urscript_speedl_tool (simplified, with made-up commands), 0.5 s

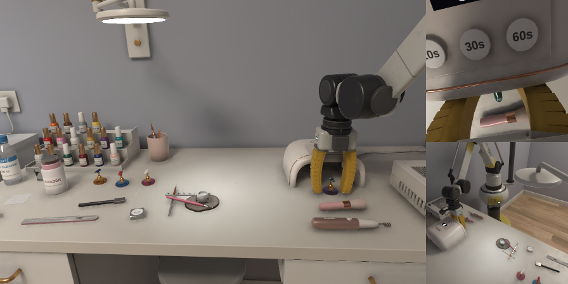R 287 372 663, 0 100 -1, 100 0 -10, 49. Camera 379, -1 32 95, 100 5 0

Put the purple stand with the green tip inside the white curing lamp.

speedl(in_tool([-0.020, 0.002, -0.002, 0.00, 0.31, 0.00]), a=5)
rq_move(143)
